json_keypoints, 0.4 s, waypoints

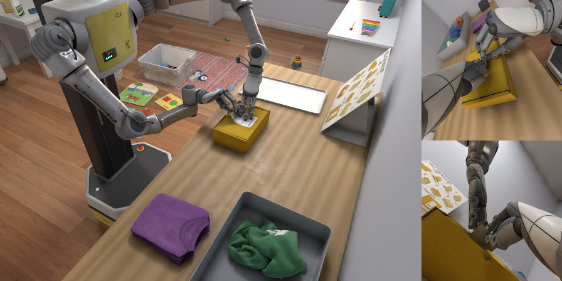R 605 144 866, 88 -17 -45, 47 10 88, 0, tips 17 41 134, 25 56 135, 6 55 136, -11 46 60. L 618 251 831, -3 11 -99, -25 96 11, 40, tips 30 -105 101, 29 -155 104, 4 -168 108, -19 -156 106. Base. Camera 1016 -789 1633, -36 64 -68, 87 49 0
{"right": {"points": [499.9, 163.9, 920.0, 600.5, 143.1, 857.2, 609.9, 145.0, 874.7], "thumb": [17.1, 41.4, 133.9], "index": [25.0, 55.6, 134.6], "middle": [6.0, 55.0, 135.9], "ring": [-10.8, 46.2, 60.2]}, "left": {"points": [621.0, 238.3, 950.4, 610.0, 280.3, 834.5, 625.1, 222.3, 827.7], "thumb": [30.5, -104.7, 101.0], "index": [29.1, -154.9, 104.1], "middle": [3.6, -167.6, 107.9], "ring": [-19.1, -156.3, 105.6]}, "base": [0.0, 0.0, 0.000]}

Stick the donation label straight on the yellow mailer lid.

{"right": {"points": [505.0, 163.8, 926.6, 605.0, 142.8, 862.5, 615.9, 145.0, 883.0], "thumb": [16.7, 37.7, 133.2], "index": [25.5, 61.8, 134.7], "middle": [5.8, 60.1, 135.2], "ring": [-10.8, 45.3, 60.8]}, "left": {"points": [619.8, 236.5, 945.6, 610.0, 274.2, 829.9, 620.5, 231.1, 823.6], "thumb": [30.4, -104.5, 101.6], "index": [30.0, -152.2, 107.5], "middle": [10.0, -160.1, 115.8], "ring": [-19.3, -157.0, 104.8]}, "base": [0.0, 0.1, 0.000]}
